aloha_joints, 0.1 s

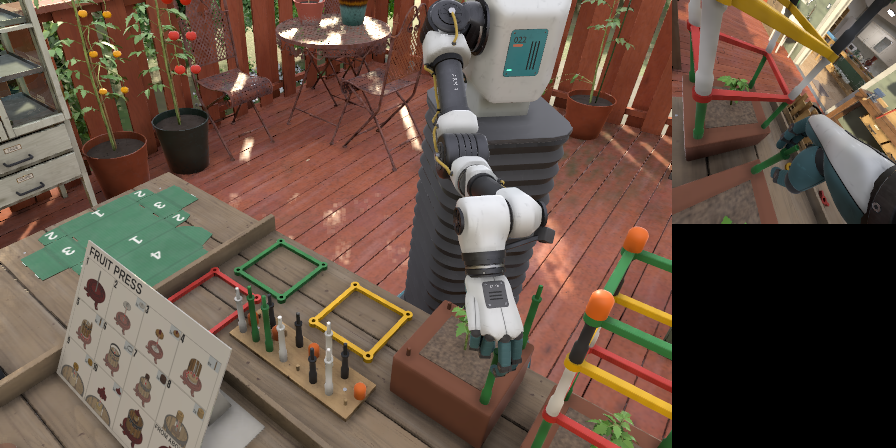R joints 51 3 56 4 -67 -1, 702 -249 228, 5 4 -100, 100 -1 5, 28, tips 15 26 124, 24 68 126, 6 68 125, -10 40 62, -22 40 55. Torso joints 399. Base. Camera 1189 -558 869, -80 8 -59, 10 99 0
[0.893, 0.047, 0.977, 0.074, -1.162, -0.010, 0.29, 0.015, 0.026, 0.124, 0.024, 0.068, 0.126, 0.006, 0.068, 0.125, -0.010, 0.040, 0.062, -0.022, 0.040, 0.055, 0.399, 0.000, 0.000, 0.000]

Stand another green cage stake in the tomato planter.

[0.899, 0.047, 0.986, 0.074, -1.176, -0.009, 0.28, 0.015, 0.026, 0.125, 0.024, 0.068, 0.126, 0.006, 0.068, 0.125, -0.010, 0.040, 0.065, -0.021, 0.039, 0.060, 0.399, 0.000, 0.000, 0.000]
